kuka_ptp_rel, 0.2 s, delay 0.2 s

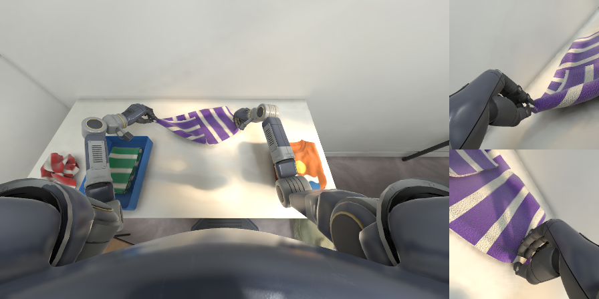R joints 4 28 -15 68 27 -60 -32, 587 -78 17, 4 3 -100, 79 61 5, 16, tips 15 31 124, 21 63 125, 4 61 125, -13 61 122, -27 61 109. L joints 69 32 -49 76 77 -60 -62, 560 341 103, 38 -22 -90, -78 45 -44, 0, tips 13 -43 124, 24 -55 127, 4 -50 124, -13 -47 122, -28 -49 110. Torso joints 624. Base. Head 0 62. Camera 98 1 666, 47 0 -88, 0 -100 0

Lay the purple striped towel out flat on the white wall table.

R: PTP_REL {A1 -0.28, A2 0.37, A3 -0.03, A4 -0.48, A5 -0.04, A6 0.20, A7 0.23}
R: GRIP(0.0)
R: SET_thumb({thumb_x 0.1, thumb_y 3.3, thumb_z 0.1})
R: SET_index({index_x 0.0, index_y -3.3, index_z 0.1})
R: SET_middle({middle_x 0.0, middle_y -3.1, middle_z 0.0})
R: SET_ring({ring_x 0.0, ring_y -3.1, ring_z 0.1})
R: SET_little({little_x -0.1, little_y -3.1, little_z 0.1})
